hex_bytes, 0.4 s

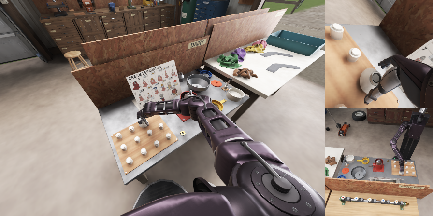R -134 633 412, 7 100 -6, -74 9 67, 81, tips 12 -8 104, 20 86 105, 5 87 105, -8 34 56, -18 33 50. Base. Head -18 50. Camera 680, 0 77 64, 100 0 0

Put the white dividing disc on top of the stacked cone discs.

7FF81D9638048067FD000800800800800800800800800800800800800800800800800800800800800
